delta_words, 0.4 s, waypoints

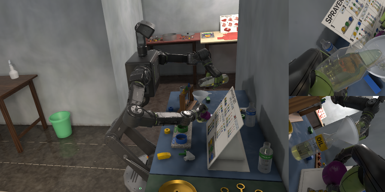R 282 736 1261, 67 68 31, 18 -55 82, 47, tips 16 16 124, 24 78 126, 7 78 125, -10 43 56, -22 42 51. L 375 634 1443, -6 100 -4, -60 0 80, 25, tips 15 -14 123, 23 -60 127, 6 -48 124, -12 -57 120, -27 -74 109. Base. Camera 1642, -5 41 91, 99 11 0

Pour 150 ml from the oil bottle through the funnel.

R right 0 close 15t504542486i497478495m499478493r500500500l500500500 L up 2 away 1 tipaway 0 close 15t504461491i495529488m500508496r500502499l500501500 B500500500
